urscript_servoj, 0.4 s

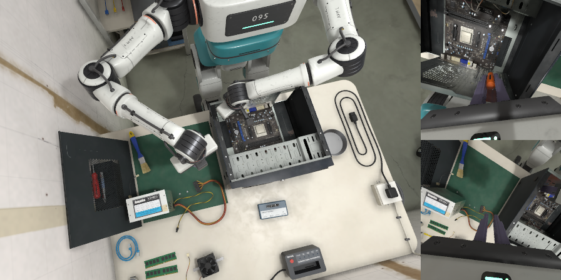R joints 104 52 -96 95 99 -94 23, 484 -281 983, 0 0 -100, -34 94 0, 16. L joints 101 -10 -112 91 -69 66 118, 296 -106 851, -15 1 -99, 41 -91 -7, 20. Torso joints 346. Base. Camera 608 -260 1802, -22 5 -97, 25 97 -1
servoj([1.8119, 0.9011, -1.6801, 1.6582, 1.7263, -1.6355, 0.4096]) # right
rq_move(224) # right
servoj([1.7692, -0.1769, -1.9487, 1.5911, -1.2015, 1.1582, 2.0508]) # left
rq_move(215) # left
set_torso([0.346])
set_base([0.000, 0.000, 0.0000])

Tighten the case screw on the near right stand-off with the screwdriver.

servoj([1.8127, 0.9014, -1.6796, 1.6580, 1.7270, -1.6366, 0.4092]) # right
servoj([1.7786, -0.1665, -1.9639, 1.6084, -1.1911, 1.1321, 2.0386]) # left
rq_move(255) # left
set_base([0.000, 0.000, -0.0003])
